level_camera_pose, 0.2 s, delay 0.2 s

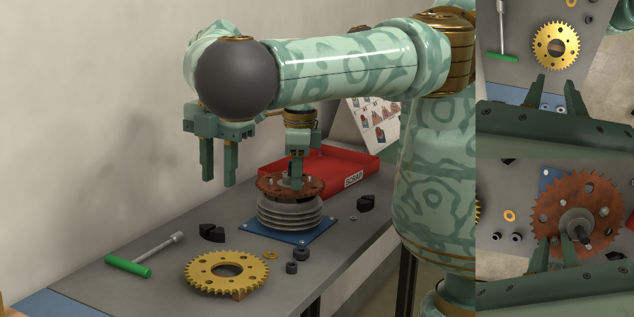R 123 446 1179, -1 100 0, 14 0 99, 21. L -30 351 953, 0 100 0, 83 0 -56, 34. Base. Camera 1402, 0 32 95, 100 0 0
R531611545499600500514500599021 L492588488500600500583500444034 B500500500

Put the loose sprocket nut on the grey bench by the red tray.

R531611545499600499584501555009
